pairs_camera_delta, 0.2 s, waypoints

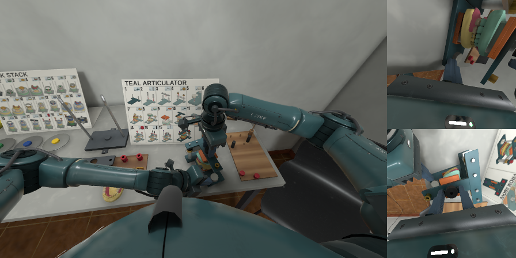R 54 71 501, 0 69 72, -32 -68 66, 35. L 53 192 517, 68 25 69, 61 -71 -35, 0. Base. Head -8 46. Camera 534, 0 -69 -72

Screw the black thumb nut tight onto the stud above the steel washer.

R: position x=+1 y=-1 z=+1 rotation rx=+0.0 ry=-19.8 rz=-20.5 | L: position x=+0 y=+2 z=+1 rotation rx=-0.2 ry=-0.2 rz=+0.1 | base forward=+0 left=+0 turn_left=+0.0
